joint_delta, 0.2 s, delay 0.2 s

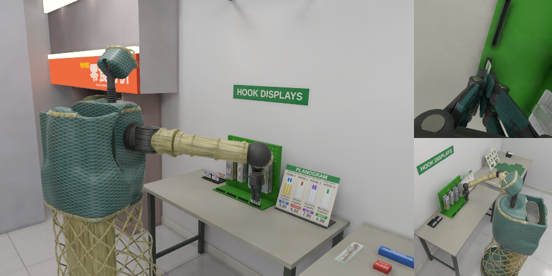R joints 80 78 80 102 83 71 -48, 636 -568 59, 1 -1 -100, 96 -30 1, 2. Torso joints 695. Base. Camera -1028 -1177 798, 85 49 -21, 50 -86 2

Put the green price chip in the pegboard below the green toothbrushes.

R498496497494502498498498 B500500500
